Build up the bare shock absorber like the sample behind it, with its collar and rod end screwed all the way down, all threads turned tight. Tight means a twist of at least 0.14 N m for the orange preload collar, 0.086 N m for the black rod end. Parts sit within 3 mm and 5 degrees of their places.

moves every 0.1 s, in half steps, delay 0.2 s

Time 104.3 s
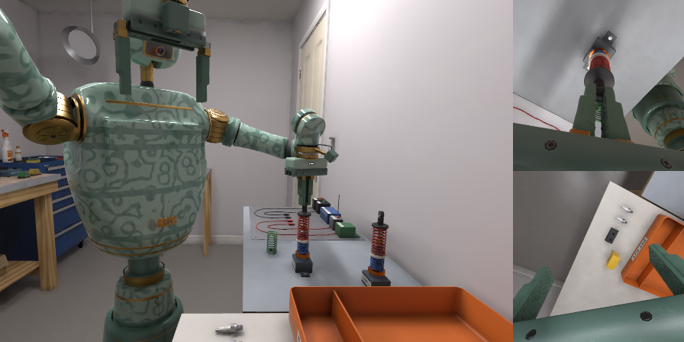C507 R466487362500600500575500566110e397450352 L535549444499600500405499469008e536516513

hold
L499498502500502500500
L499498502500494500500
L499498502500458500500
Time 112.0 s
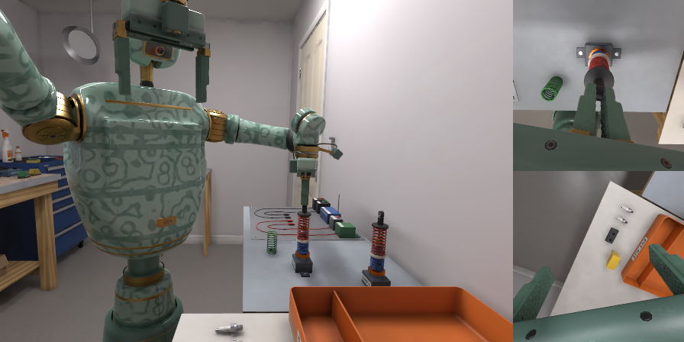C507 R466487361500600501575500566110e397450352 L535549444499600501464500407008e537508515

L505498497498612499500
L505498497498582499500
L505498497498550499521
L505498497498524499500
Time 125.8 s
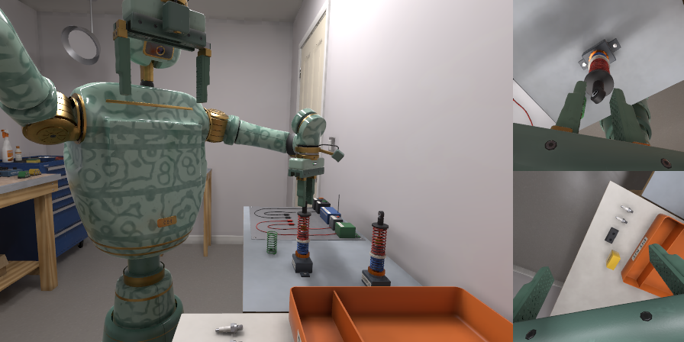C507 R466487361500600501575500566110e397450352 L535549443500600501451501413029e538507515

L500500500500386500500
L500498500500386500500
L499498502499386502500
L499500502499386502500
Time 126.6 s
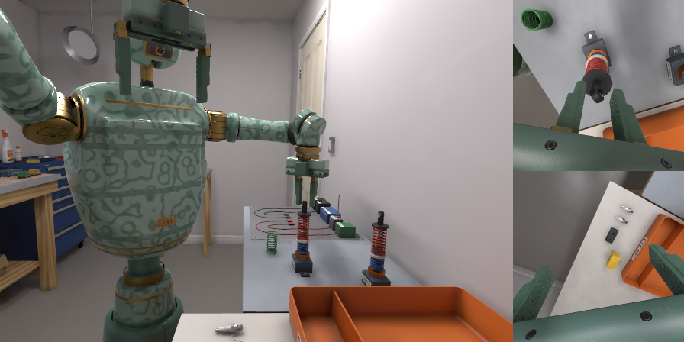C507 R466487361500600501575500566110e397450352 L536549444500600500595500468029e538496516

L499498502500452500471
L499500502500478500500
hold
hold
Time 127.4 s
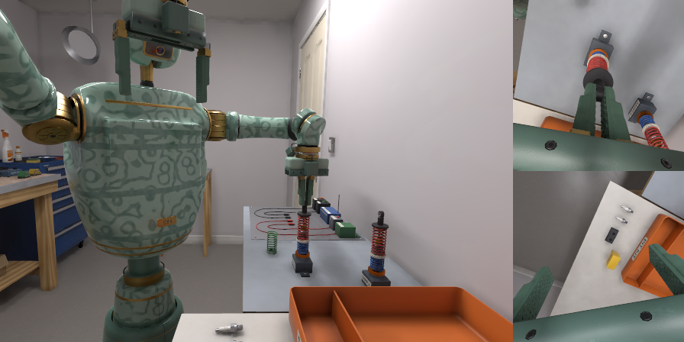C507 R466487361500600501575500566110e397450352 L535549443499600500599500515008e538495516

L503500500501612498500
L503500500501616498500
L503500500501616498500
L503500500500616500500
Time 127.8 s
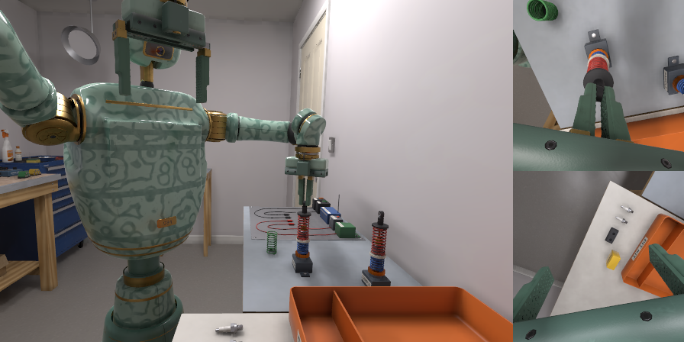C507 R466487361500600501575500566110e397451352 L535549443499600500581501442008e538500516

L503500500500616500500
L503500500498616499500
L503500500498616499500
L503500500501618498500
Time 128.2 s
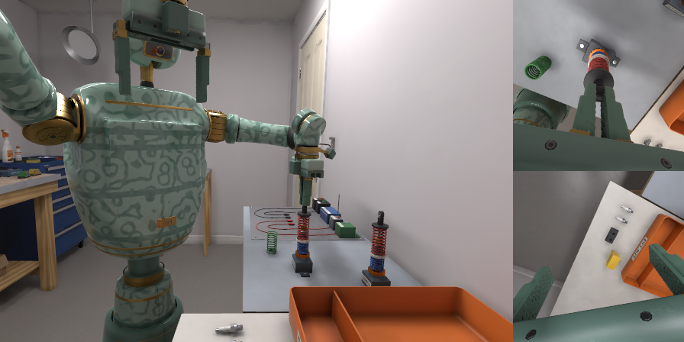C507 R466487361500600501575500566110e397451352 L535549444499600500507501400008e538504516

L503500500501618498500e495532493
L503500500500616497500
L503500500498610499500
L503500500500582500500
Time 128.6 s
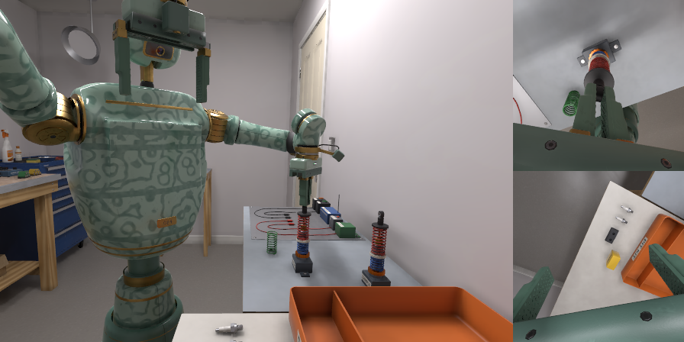C507 R466487361500600501575500566110e397450352 L535549444499600501427500431008e537510514

L503500500500550500521
L503500500500524500500
hold
L500498500
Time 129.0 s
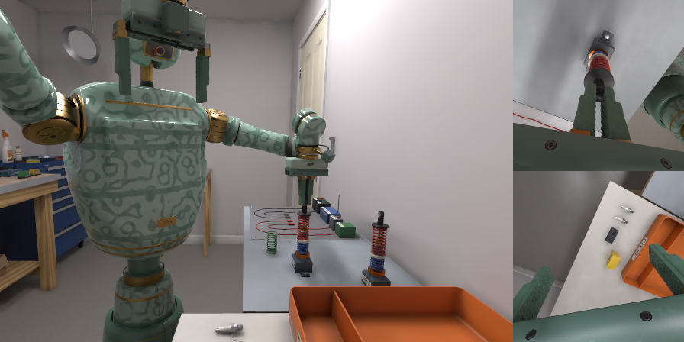C507 R466487361500600501575500566110e397450352 L535549444499600500403499477028e536513514

L498498499498494499500
L498498499498458499500
L499500502500420500500
L499500502500398500500
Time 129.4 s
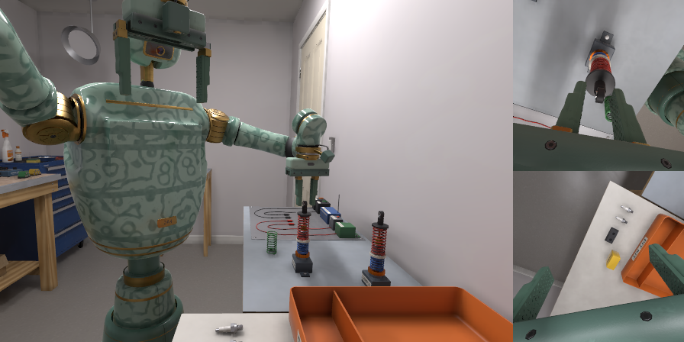C507 R466487361500600501575500566110e397450352 L535549443500600500404499473029e537512514

L499498502500390500500e503480505
L499498502498386499500
L500500500498386499500
L500498500499386502500
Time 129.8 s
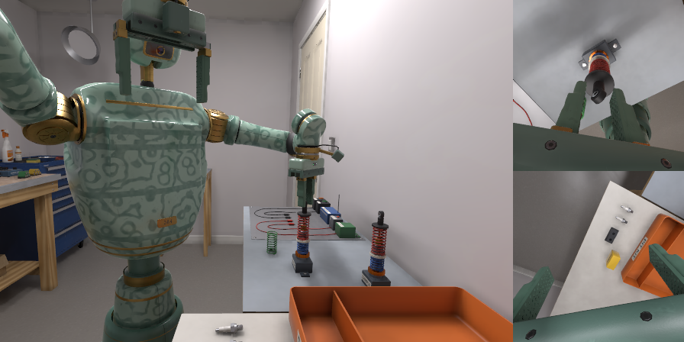C507 R466487361500600501575500566110e397450352 L535549443500600500451500413029e538507515

L499498502499384502500
L499500502500384500500
L499500502500386500500
L499498502500386500500
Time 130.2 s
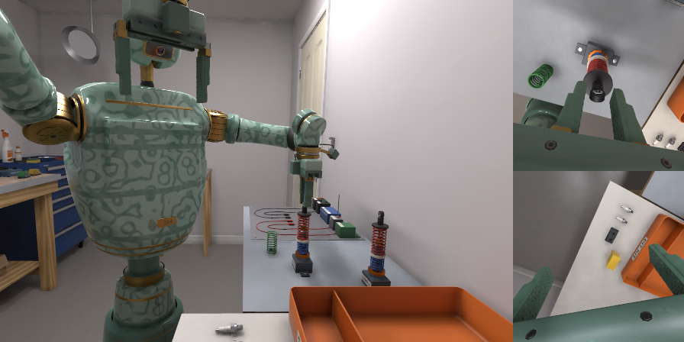C507 R466487361500600501575500566110e397450352 L536549443500600500537500407029e538501516

L498498499498386499500
L498498499498386499500
L499500502499392502500
L499500502499420502500
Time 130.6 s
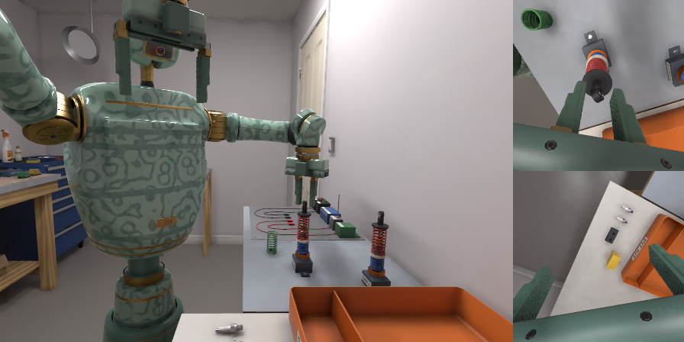C507 R466487361500600501575500566110e397450352 L536549443500600500598500479029e538496516

L500498500500452500471
L500498500500478500500
hold
hold
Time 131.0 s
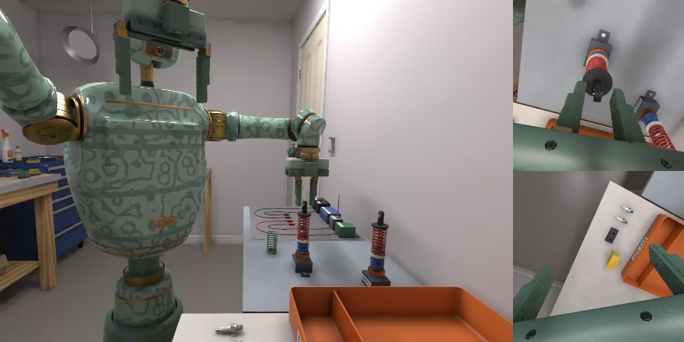C507 R466487361500600501575500566110e397450352 L535549443500600500598500521008e538494516

hold
hold
L502500501500542500500
L502500501500584500500
L502500501501604498500
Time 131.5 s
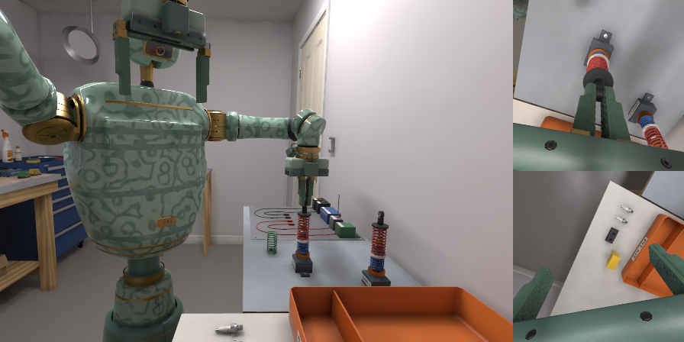C507 R466487361500600501575500566110e397450352 L535549443499600500599501517008e538495516

L502500501501612498500
L503500503500614500500
L504500501500616500500
L504498501501616498500e498528499
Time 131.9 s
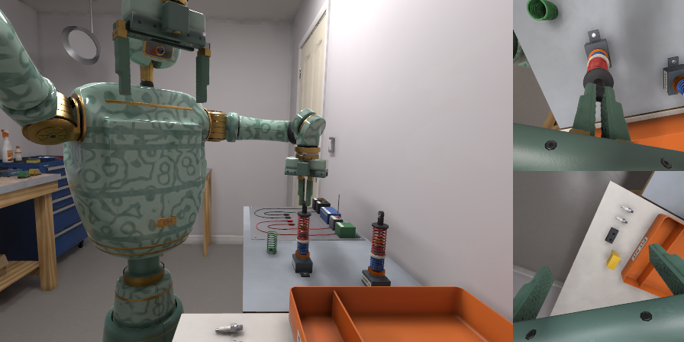C507 R466487361500600501575500566110e397450352 L535549443499600500582501442008e538499516

L504498501500616497500
L504498501500616497500
L504498501500616497500
L504498501501616498500
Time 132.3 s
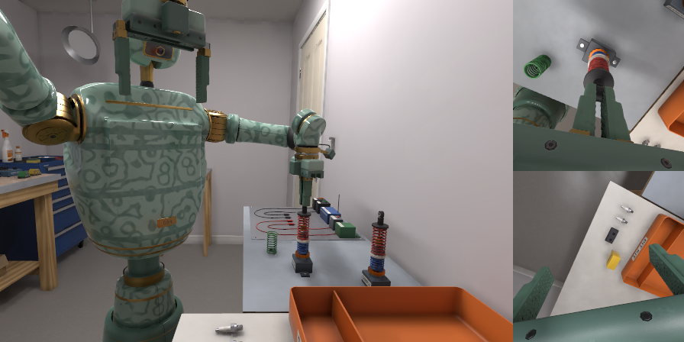C507 R466487361500600501575500566110e397450352 L535549444499600500509500400008e538505516

L504498501501616498500
L506498499500608500500
L504498498500598500500
L504498498500586497500e495526493
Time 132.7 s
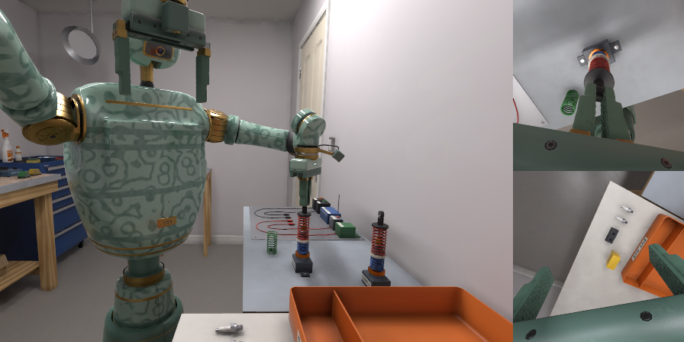C507 R466487361500600501575500566110e397450352 L535549444499600501431500428008e537509515

L504498498500576497500
L504498498498566499500
L504498498498556499500
L504498498498542499500
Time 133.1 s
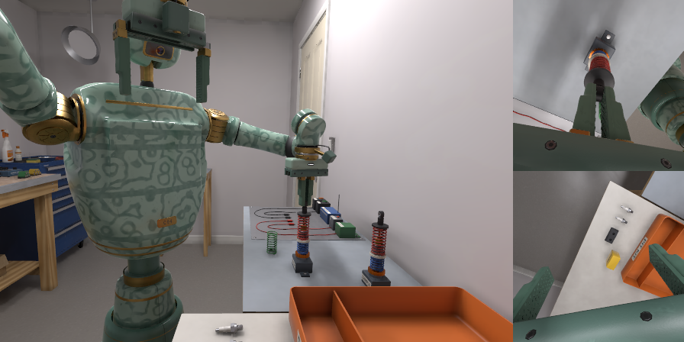C507 R466487361500600501575500566110e397450352 L535549444499600501402499480008e536514514

L504498498500530497500
L504498498500518497500
hold
L504498498500506500500
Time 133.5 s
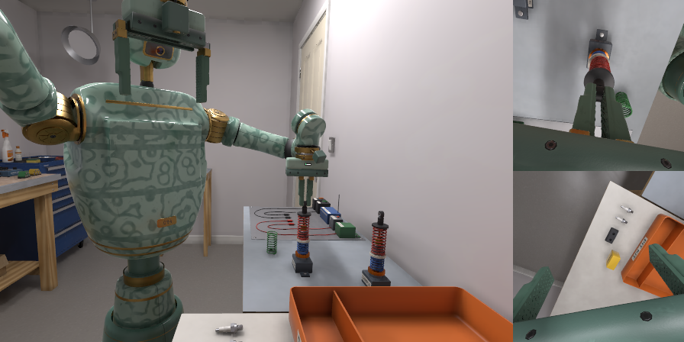C507 R466487361500600500575500566110e397450352 L535549444499600500400499505008e536515513

hold
hold
L504498498500504497526
hold
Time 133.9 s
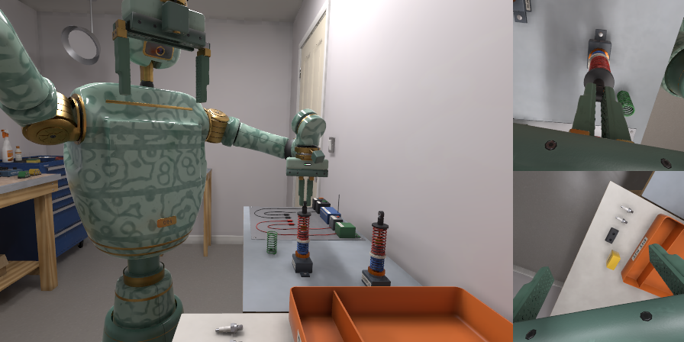C507 R466487361500600500575500566110e397450352 L535549444499600501400499507008e536515513

hold
L499498502
L497496503
L499482502
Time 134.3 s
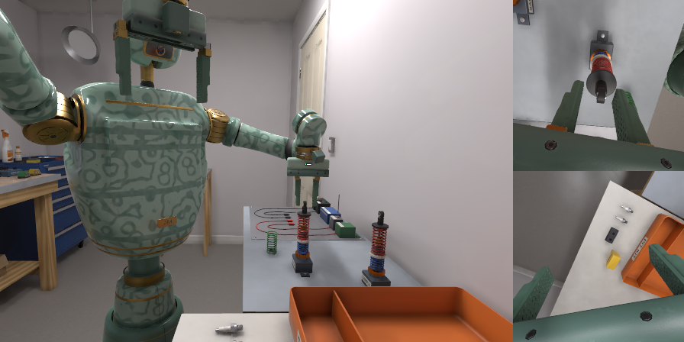C507 R466487361500600501575500566110e397450352 L536549443500600501400500508034e536515513

L497464500500498500506
L489442507499494502500
L480426515499492502514
L467428528500486500500e507422526
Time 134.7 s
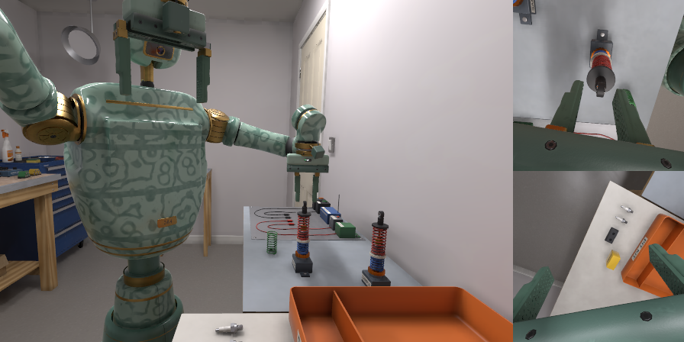C507 R466487361500600501575500566110e397450352 L535544444500600500400500508040e537509513

L458440536500480500506e501424534
L462458531502482501500
L474472520502488501500
L488486508
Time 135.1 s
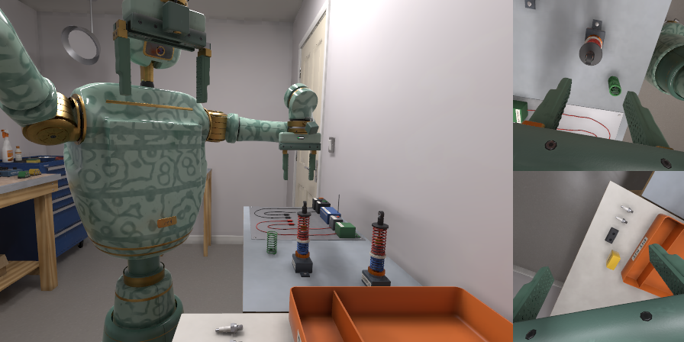C507 R466487361500600501575500566110e397450352 L528529450500600500400500496060e538495519

L497496503499498502500
hold
hold
hold
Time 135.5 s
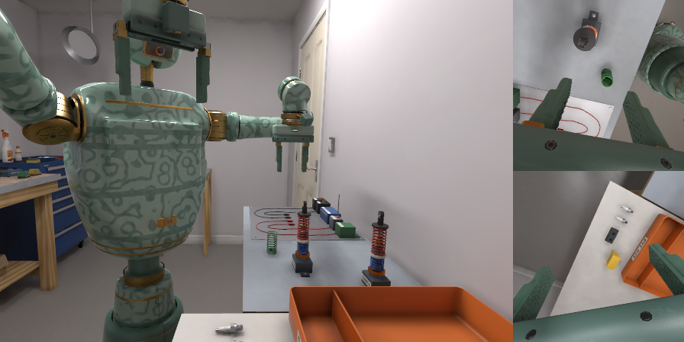C507 R466487361500600501575500566110e397450352 L526527451500600500400500492060e538493520

hold
hold
hold
hold
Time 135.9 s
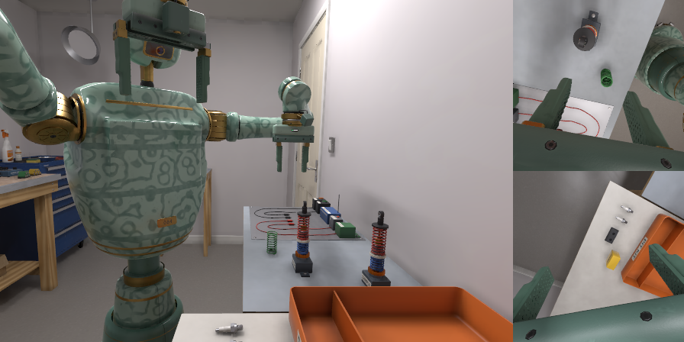C507 R466487361500600501575500566110e397450352 L526527451499600500400499492060e538493520

hold
hold
hold
hold
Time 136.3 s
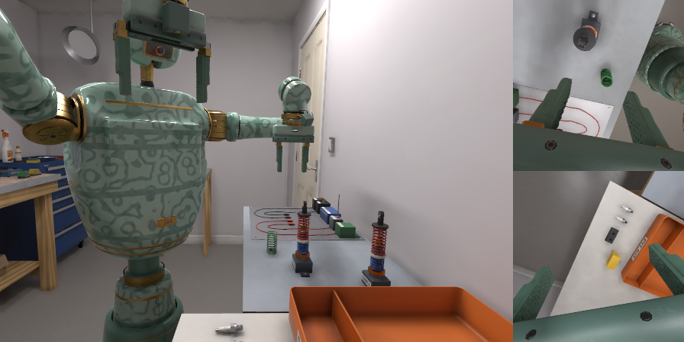C507 R466487361500600501575500566110e397450352 L526527451499600500400499492060e538493520

done
